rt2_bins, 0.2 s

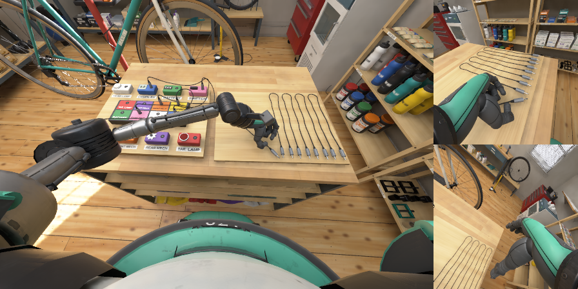R 573 -301 431, 0 0 -100, 100 0 0, 96, tips 15 -12 123, 21 106 124, 4 106 125, -13 107 122, -28 104 102. L 392 -162 41, -35 -36 -87, -72 69 0, 10, tips 17 -29 106, 18 -64 107, 6 -43 75, -10 -40 66, -21 -39 59. Base. Head 3 53. Camera 121 4 472, 51 3 -86, 5 -100 -1

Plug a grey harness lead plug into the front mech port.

0 128 128 128 128 128 128 0 128 128 128 128 128 128 128 128 128 128 128 128 128 128 128 126 126 126 128 128 124 229 128 128 128 128 128 128 128 128 128 128 128 128 128 128 128 128 128 128 128 128
